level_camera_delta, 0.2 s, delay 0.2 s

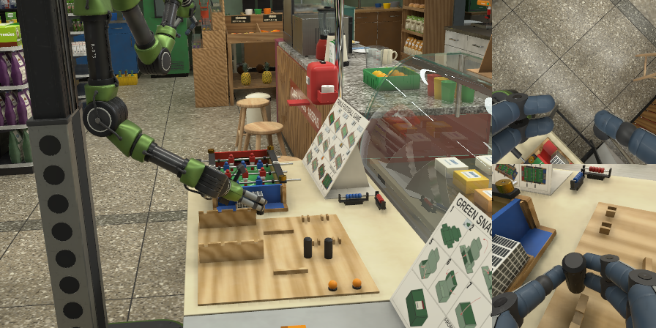R 13 688 1739, 74 55 38, 48 -5 -87, 15, tips 0 -16 145, 12 16 147, -12 16 147. L -279 256 2570, -24 94 24, 71 0 71, 36, tips 0 27 129, 12 -26 130, -12 -26 131. Base. Camera 1559, -1 31 95, 100 4 0

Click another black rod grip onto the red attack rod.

R470444579451450499485t500512495i500489496m500488496 L500500500500500500499t500500500i500500500m500500499 B500500500
